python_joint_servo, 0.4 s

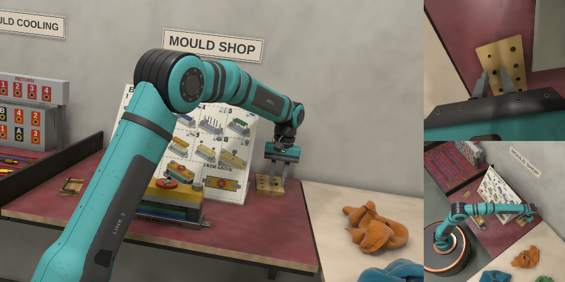R joints 11 23 82 0 74 -30, 867 -153 36, 0 0 -100, -34 94 0, 26. Base. Camera -311 -484 444, 87 43 -24, 47 -88 11
arm.servo_j([0.188, 0.407, 1.436, 0.000, 1.295, -0.531])
arm.gripper.move(0.026)
base.move(0.000, 0.000, 0.000)

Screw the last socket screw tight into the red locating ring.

arm.servo_j([0.188, 0.407, 1.443, 0.000, 1.286, -0.532])
